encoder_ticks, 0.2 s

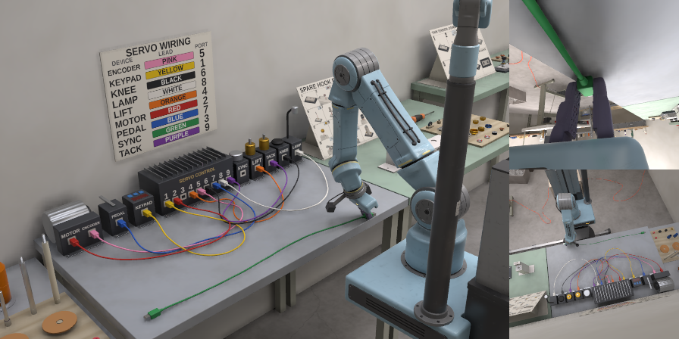R joints -3 38 -11 137 -69 23 157, 380 -116 817, -11 -41 -91, 96 -28 0, 16. Torso joints 500. Base. Camera -606 1180 1705, 69 -59 -41, -66 -75 -3
2015,2482,1922,3612,1263,2311,3829,16,500,0,0,2048

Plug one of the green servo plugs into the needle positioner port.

2032,2431,1947,3616,1288,2352,3746,0,501,0,0,2048
